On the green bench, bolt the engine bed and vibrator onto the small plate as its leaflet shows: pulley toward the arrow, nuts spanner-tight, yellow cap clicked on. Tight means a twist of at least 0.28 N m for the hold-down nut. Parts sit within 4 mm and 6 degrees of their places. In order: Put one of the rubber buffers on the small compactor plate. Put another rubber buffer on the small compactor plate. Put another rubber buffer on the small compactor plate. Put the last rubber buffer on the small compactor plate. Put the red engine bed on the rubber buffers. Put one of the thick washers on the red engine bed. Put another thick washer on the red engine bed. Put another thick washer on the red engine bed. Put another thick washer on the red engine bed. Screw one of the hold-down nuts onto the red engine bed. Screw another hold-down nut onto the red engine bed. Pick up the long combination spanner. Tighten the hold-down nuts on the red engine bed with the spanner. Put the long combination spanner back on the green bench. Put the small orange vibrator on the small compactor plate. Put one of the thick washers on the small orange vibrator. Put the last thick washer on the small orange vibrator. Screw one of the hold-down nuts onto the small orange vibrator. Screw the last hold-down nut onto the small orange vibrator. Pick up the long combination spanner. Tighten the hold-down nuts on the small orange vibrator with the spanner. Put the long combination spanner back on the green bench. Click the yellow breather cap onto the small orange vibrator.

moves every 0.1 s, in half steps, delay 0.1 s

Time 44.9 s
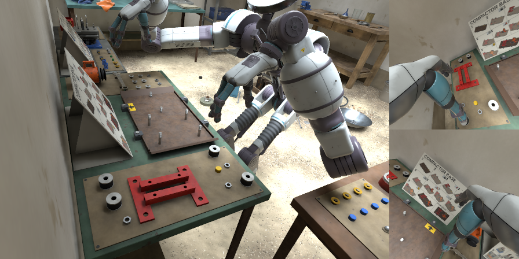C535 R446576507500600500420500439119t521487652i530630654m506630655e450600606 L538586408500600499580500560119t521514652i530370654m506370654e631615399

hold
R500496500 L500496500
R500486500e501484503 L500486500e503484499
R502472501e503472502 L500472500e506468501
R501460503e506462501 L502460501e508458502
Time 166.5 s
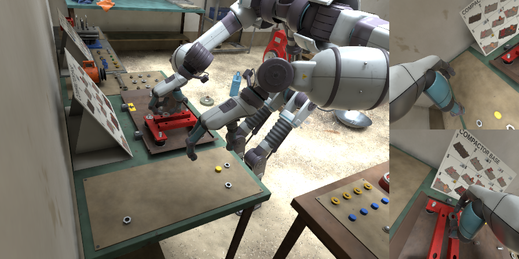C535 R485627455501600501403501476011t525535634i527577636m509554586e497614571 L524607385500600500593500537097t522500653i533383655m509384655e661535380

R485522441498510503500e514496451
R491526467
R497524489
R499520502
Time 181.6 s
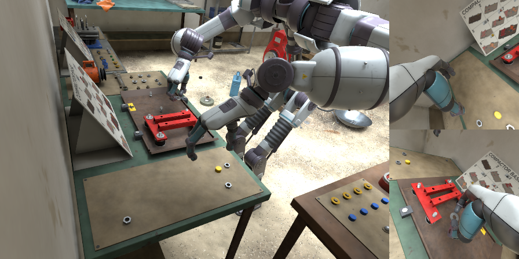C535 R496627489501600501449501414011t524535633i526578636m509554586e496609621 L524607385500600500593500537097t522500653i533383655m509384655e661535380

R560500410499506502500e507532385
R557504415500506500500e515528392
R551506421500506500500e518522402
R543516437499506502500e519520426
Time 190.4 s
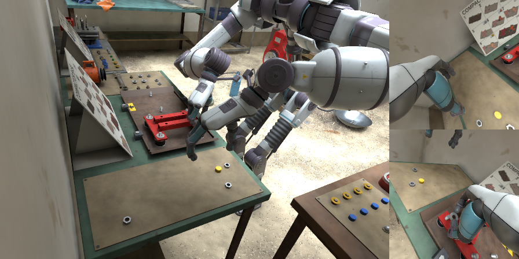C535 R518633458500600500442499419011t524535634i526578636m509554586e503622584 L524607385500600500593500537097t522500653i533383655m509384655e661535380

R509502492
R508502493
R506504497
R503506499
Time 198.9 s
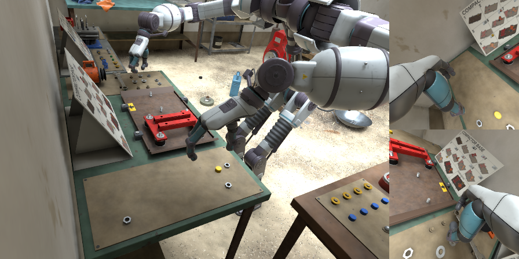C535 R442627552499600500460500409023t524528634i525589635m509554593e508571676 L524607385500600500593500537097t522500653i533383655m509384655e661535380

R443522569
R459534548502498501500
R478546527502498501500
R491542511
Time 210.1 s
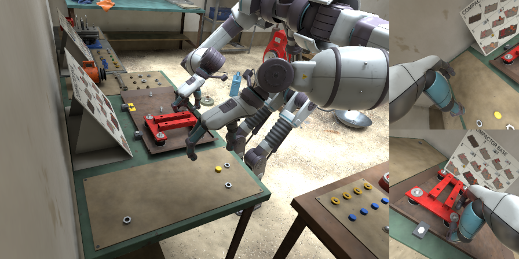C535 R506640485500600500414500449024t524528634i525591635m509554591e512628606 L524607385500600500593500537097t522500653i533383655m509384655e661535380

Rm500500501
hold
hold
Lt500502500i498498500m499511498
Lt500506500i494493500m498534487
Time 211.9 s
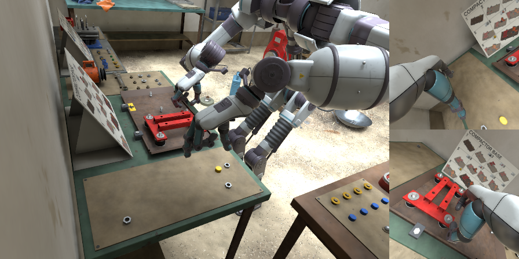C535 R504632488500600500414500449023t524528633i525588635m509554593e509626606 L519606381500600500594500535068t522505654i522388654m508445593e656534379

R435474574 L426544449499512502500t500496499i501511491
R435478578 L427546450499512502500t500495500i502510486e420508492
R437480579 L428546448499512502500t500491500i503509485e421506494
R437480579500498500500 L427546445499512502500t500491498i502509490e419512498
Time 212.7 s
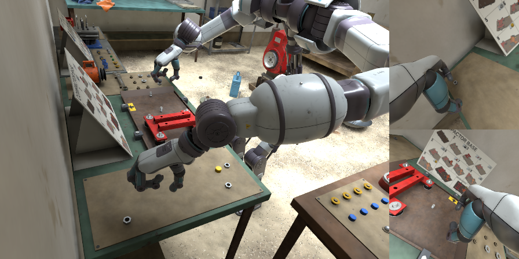C535 R477621521500600500415500448023t524528633i525588635m509554593e505607643 L488626358501600501599499517033t523483646i525413635m508445593e620540377

R436480577 L439544457498510503500t501491494e422538516
R436482577 L452542464498508503500t500498501i500501499
R435482578 L465536473497506501500t501497501i501506498m500500498
R435480578 L481528485497504501500t500504499i500501500m500500501
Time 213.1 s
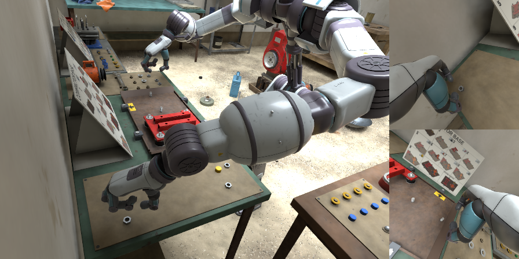C535 R463617538500600501415500448023t524528633i525588635m509554593e508594661 L474635349500600501600500509021t524472634i525416635m508445593e603548380

R437480579500500500500 L492520493t500500498i500500501m500500501
R438480578 L499510497t500497498
R436480577 Lt500495500
R435482578 Lt500495500
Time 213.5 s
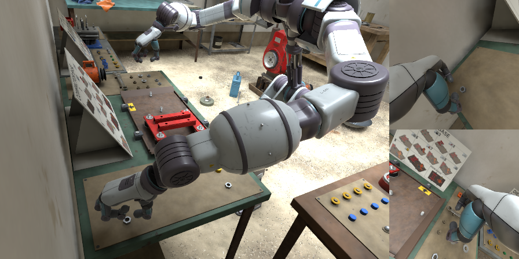C535 R450613555500600501415501448023t524528633i525588635m509554593e512580675 L471640347500600500600500507020t524472633i526417635m508445593e598552382

R436482577 Lt500494499i501506498m500500498
R438482573 Lt500499500i500499500m500501500
R444484567499498502500 Li500499500m500501500
R454486557e511446525 Lm500500501
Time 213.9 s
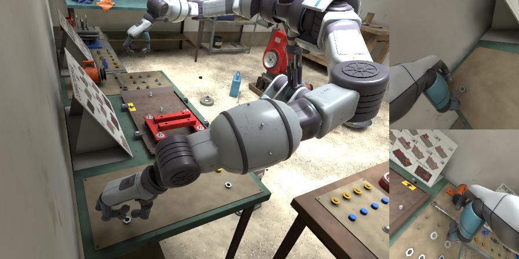C535 R436609571500600500415501448023t524528633i525588635m509554593e516566684 L472640347500600500600500507012t524466633i526420634m508446592e599552382

R464488544e508456518
R473492531e504474509
R484496521
hold
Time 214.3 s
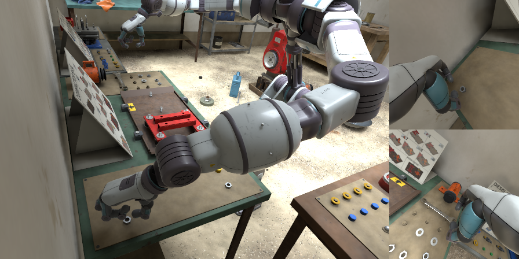C535 R428607581500600500415500447023t524528633i525588635m509554593e518557688 L472640347500600500600500507016t524468633i526417635m508446593e599552382

hold
hold
R500500500
L500506504500502500500
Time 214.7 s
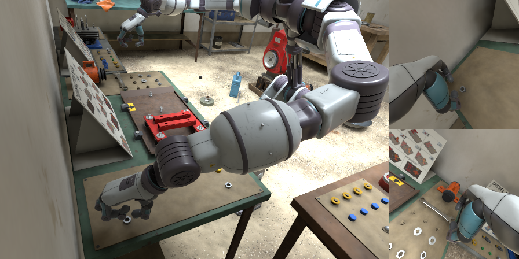C535 R427607582500600500415500447023t524528633i525588635m509554593e518556689 L472640347500600500600500507016t524468633i526417635m508446593e599552382

L499520513500504500500
L499534518500506500500
L498542515
L498540508500502500500e490514506
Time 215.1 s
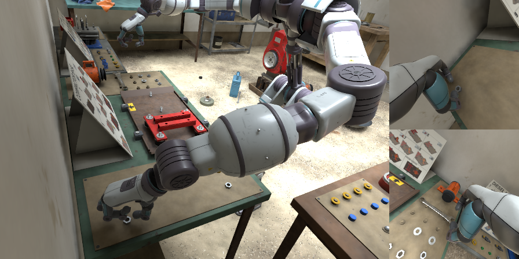C535 R427607583500600500415500447023t524528633i525588635m509554593e518556689 L472645350500600500600500504016t524468633i526417635m508446593e598554382

L500528504
L499514502
L500506500
hold
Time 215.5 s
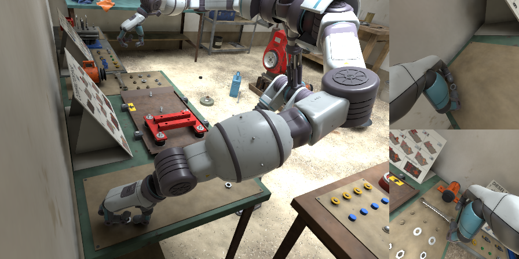C535 R427607582500600500415500447023t524528633i525588635m509554593e518556689 L471650350500600500600500504016t524468633i526417635m508446593e597557383

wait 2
L500500500
L500502500
hold
L500502500t500499500i500501500
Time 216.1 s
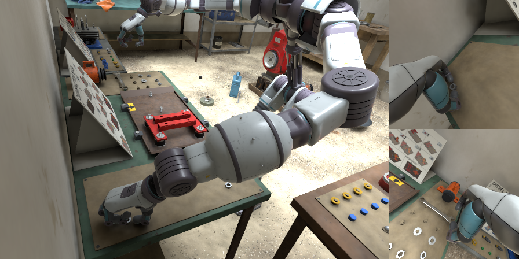C535 R427607583500600500415500447023t524528633i525588635m509554593e518556689 L471651350500600500600500504016t524468633i526417635m508446593e597557383

L500502500t500495500i500504500
Li500505500
hold
Lt500498500i501504501
Li501504501
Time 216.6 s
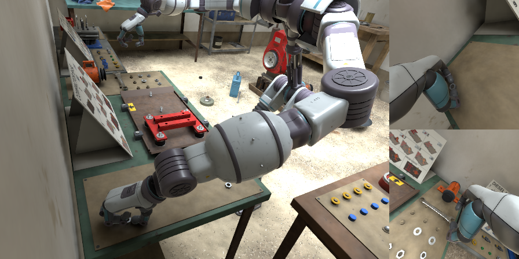C535 R427607583500600500415500447023t524528633i525588635m509554593e518556689 L471651350500600500600500504010t524464633i526421635m508446593e597557383

Lt500499500i501504501
Lt500498500i500505500
Lt500501500i500501500
Lt500499499i500502499m500500498
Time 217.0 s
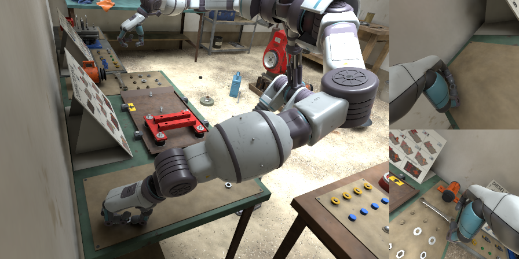C535 R427607583500600500415500447023t524528633i525588635m509554593e518556689 L471651350500600500600500504006t524462634i527425636m508446593e597557383

Lt500497498i500502498m500501496
hold
L500502500t500496499i500503499m500500496
Lm500500496
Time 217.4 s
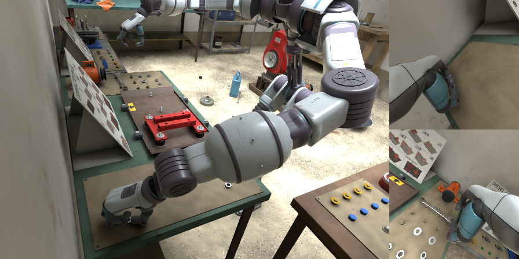C535 R427607582500600500415500447023t524528633i525588635m509554593e518556689 L471651350500600500600500504005t524462633i527426635m508446590e597557383

Lm500500496
Lm500500496
L500496500
L500492500m500500497
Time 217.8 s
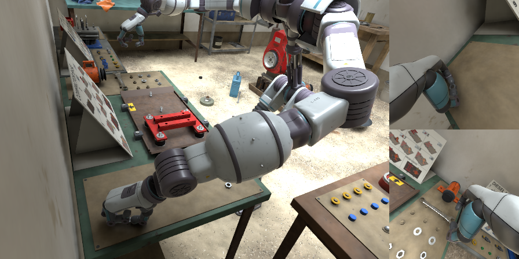C535 R427607583500600500415500447023t524528633i525588635m509554593e518556689 L471651350500600500600500504005t524461633i527426635m508446585e597557383

L500486500m500499497
L500482500
L501480514
L505480532
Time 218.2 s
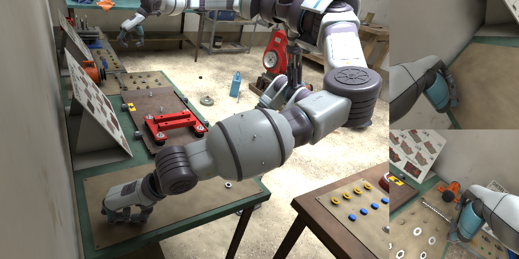C535 R427607582500600500415500447023t524528633i525588635m509554593e518556689 L472648350500600500600500504005t524461633i527426635m508445581e598556383

L507480557500502500500
L511478578e527468488
L515482596501502498500e525466489
R500500500 L516480601501504498500e528470491
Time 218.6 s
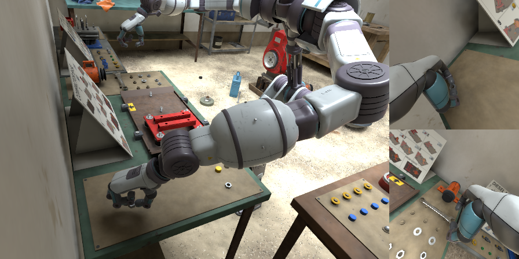C535 R427607582500600500415500447023t524528633i525588635m509554593e518556689 L473644362500600499600500503005t524461633i527426635m508445581e603551381

L516482606e523478492
L515480605e519480495
L514480606502502501500e514486496
L515480607503504499500e511490497
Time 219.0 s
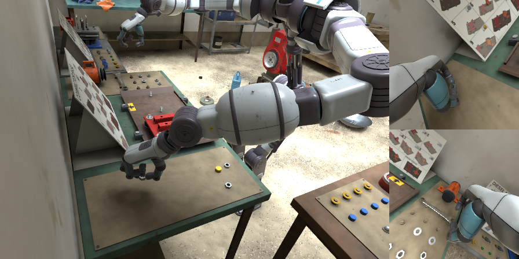C535 R427607582500600500415500447023t524528633i525588635m509554593e518556689 L476640384500600499600500501005t524461633i527426635m508445581e608545379

L518482607501504498500e505494498
L515480605e503496499
L514480602501502498500e497502501
L515484600503504499500e493500501
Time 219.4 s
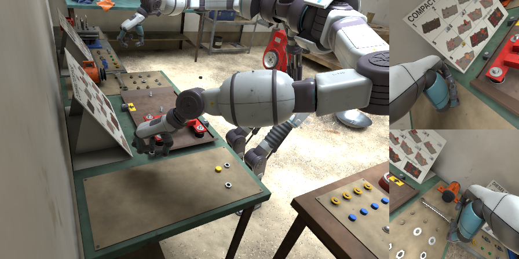C535 R427606582500600500415500447023t524528633i525588635m509554593e518556689 L480635407500600499600500499005t524461633i527426635m508445581e610543378

L512488585
L509492569
L507500548
L504508530501502498500
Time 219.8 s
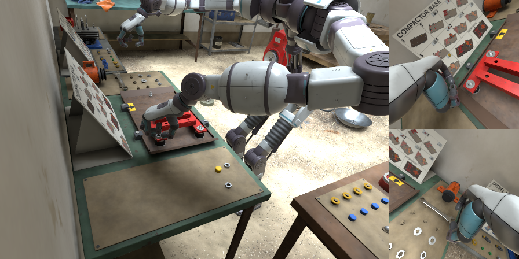C535 R427607582500600500415500447023t524528633i525588635m509554593e518556689 L483633424500600500600500498005t524461633i527426635m508445581e608544379

L502510513
hold
hold
hold
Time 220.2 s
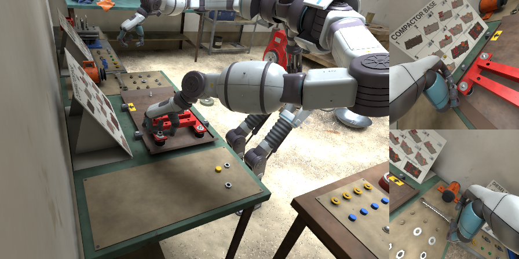C535 R427607582500600500415500447023t524528633i525588635m509554593e518556689 L483634430500600500600500497005t524461633i527426635m508445581e606545379

L501500503
L499498506
L500498509499500502500
L499498511
L500498512
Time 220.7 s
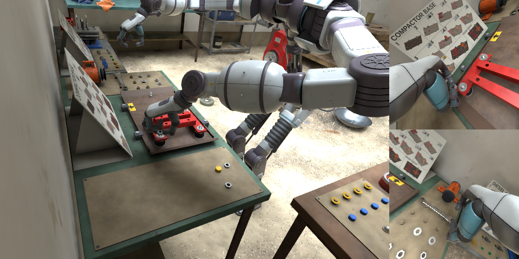C535 R427607582500600500415500447023t524528633i525588635m509554593e518556689 L483634431500600500600500497005t524461633i527426635m508445581e606546379

L500498512
L499502511
L499502511
L499502511
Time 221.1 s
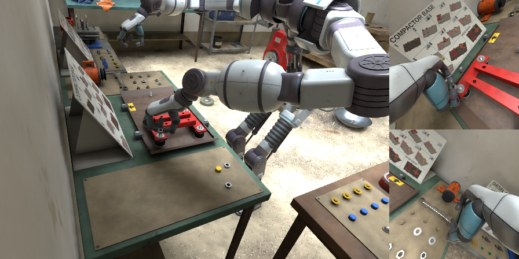C535 R427607582500600500415500447023t524528633i525588635m509554593e518556689 L483634434500600500600500497005t524461633i527426635m508445581e605546379

L499502511
L500502509
L501504507
L501506503
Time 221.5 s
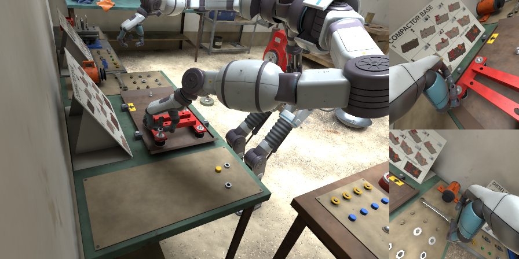C535 R427607582500600500415500447023t524528633i525588635m509554593e518556689 L483634436500600500600500497005t524461633i527426635m508445581e604547380

L500506500
L500506500
L499508502
L500510500e497498501
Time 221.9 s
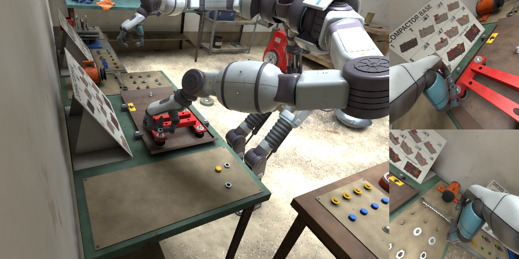C535 R427607582500600500415500447023t524528633i525588635m509554593e518556689 L483635436500600500600500497005t524461633i527426635m508445581e604548380

L500510500
L500510500
L502510501
hold
